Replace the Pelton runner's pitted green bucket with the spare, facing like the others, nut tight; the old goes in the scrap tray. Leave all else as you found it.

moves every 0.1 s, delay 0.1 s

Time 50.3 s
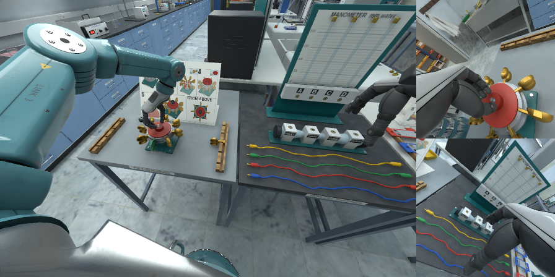C547 R590549315500600500534500594096t515488623i521606624m504606625e628524239 L449593365500600500576500565022t515471624i521435625m504434626e433520326

hold
L500502500
L500503500
hold
hold
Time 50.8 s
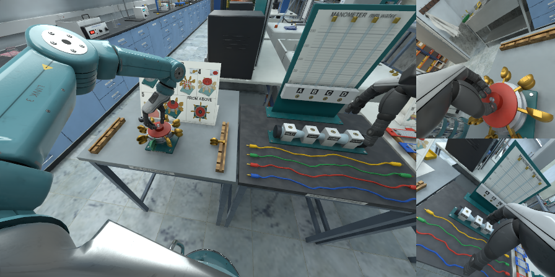C547 R590549315500600500534500594096t515488623i521606624m504606625e628524239 L449593365500600500576500565022t515471624i521435625m504434626e434520326

hold
Lt500506500i500494500m500495499
Lt500509500i500491500m500492499
Lm500493500
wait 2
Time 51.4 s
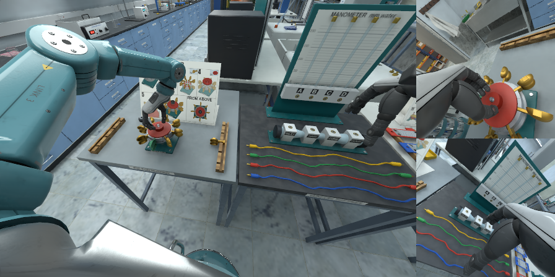C547 R590549315500600500534500594096t515488623i521606624m504606625e628524239 L449593365500600500576500565036t515479624i521427625m504428625e434521326

hold
L500500500500512500500t500501500m500499500
L500501500500532500500
L500500499500548500500
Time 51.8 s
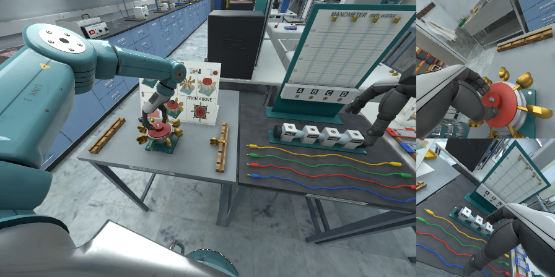C547 R590549315500600500534500594096t515488623i521606624m504606625e628524239 L449593365500600500588500548039t515480624i521426625m504426625e432519325

L500500499500554500500e472492492
L500500500500554500500e464500490
L500501501500554499500e459507488
L500500500500547499500t500495500i500504500m500505500e461509487
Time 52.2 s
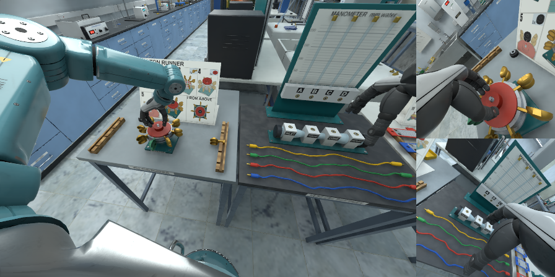C547 R590549315500600500534500594096t515488623i521606624m504606625e628524239 L449593365500600500598500482040t515481624i521426625m504426625e423516322

L501500499500535500500i500509500e468510489
L500500500501521500500i500504500m500505500
L500501501500509500500t500496500i500504500m500505500
Li500502500m500504500
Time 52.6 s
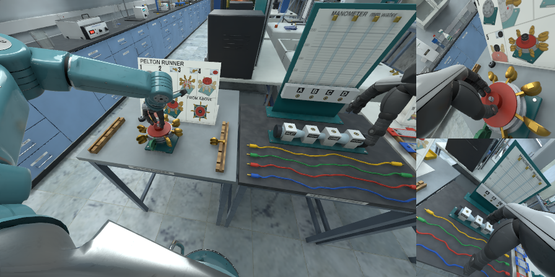C547 R590548315500600500534500594096t515488623i521606624m504606625e628524239 L449593365500600500580500441029t515476624i521432625m504431625e410520318

Lt500496500
Lt500498500
L500500500500497500500
L500500500500481500500t500497500i500501500m500502500
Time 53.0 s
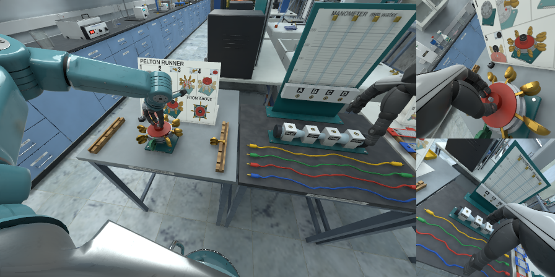C547 R590548315500600500534500594096t515488623i521606624m504606625e628524239 L449593365500600500580500441023t515473624i521434625m504434625e409520318

L500500500500464500500t500492498i500505499m500503499
L500500500500455500500t500499500i500500501m500501500
L500500500500454500500t500502500m500499500
L500499500500454500500i500498501
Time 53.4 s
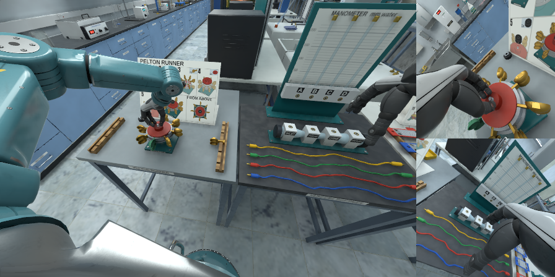C547 R590548315500600500534500594096t515488623i521606624m504606625e628524239 L449593365501600500600499496019t515470624i521435626m504436625e420523323

L500500500500456501500e523509508
L500500500500467501500
L500500500500479500500e512498503
L500500500500485500500
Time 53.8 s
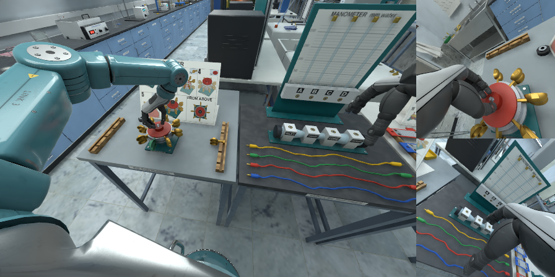C547 R590549315500600500534500594096t515488623i521606624m504606625e628524239 L449593365500600500591500541021t515471624i521435626m504435625e426526325

L500499500500486500500
L500501500500486500500e506500501
L501501499500487500500e513487501
L500499500500489500500e516480500
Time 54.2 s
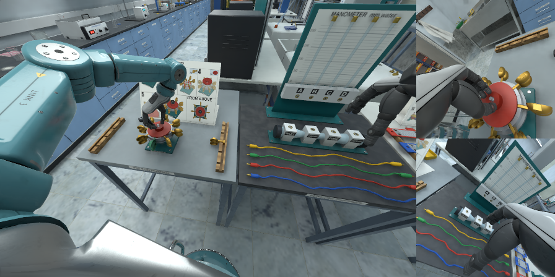C547 R590549315500600500534500594096t515488623i521606624m504606625e628524239 L450594365500600500579500561021t515471624i521435626m504435625e431524326

L499496501
L499496501
L500498500500500500500
hold
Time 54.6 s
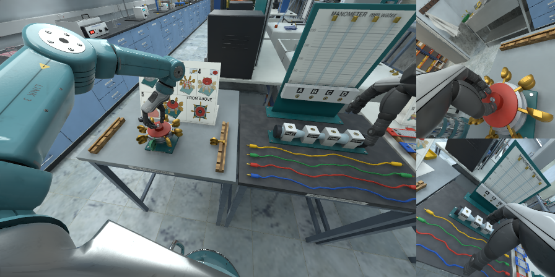C547 R590549315500600500534500594096t515488623i521606624m504606625e628524239 L449592365500600500576500565021t515471624i521435626m504435625e433520326

hold
L500500500
hold
L500501500
L500502500
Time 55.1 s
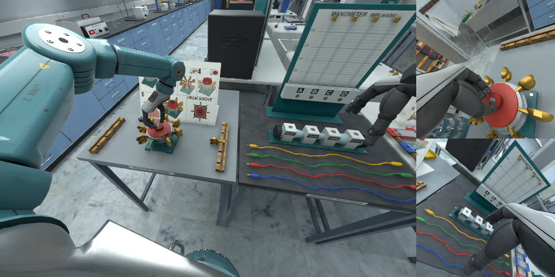C547 R590549315500600500534500594096t515488623i521606624m504606625e628524239 L449592365500600500576500565021t515471624i521435626m504435625e433520326

L500503500
hold
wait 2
Lt500506500i500495499m500494500
Lt500509500i500492499m500491500
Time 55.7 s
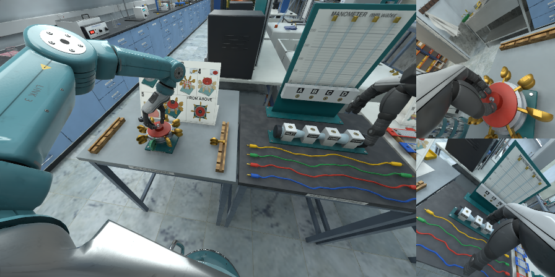C547 R590549315500600500534500594096t515488623i521606624m504606625e628524239 L449593365500600500576500565021t515471624i521435626m504435625e433520326

hold
Li500496500
hold
hold
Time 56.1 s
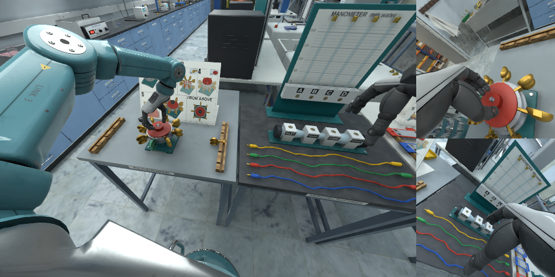C547 R590549315500600500534500594096t515488623i521606624m504606625e628524239 L449593365500600500576500565038t515480624i521427625m504426625e433520326

L500500500500513500500i500499500e498493498
L500500500500536500500
L500500500500553500500e478487493
L500501499500559500500e467495491
